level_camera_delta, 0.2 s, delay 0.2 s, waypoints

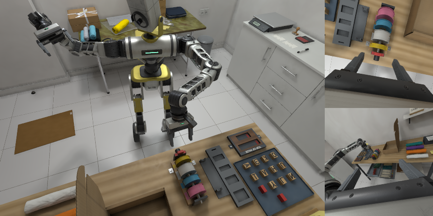R -466 427 744, 67 29 -69, -74 13 -66, 110. L 94 682 404, 13 93 -34, -94 0 -34, 80. Base. Camera 854, 1 75 66, 100 -1 0

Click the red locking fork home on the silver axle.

R500500500 L500499500 B500500500
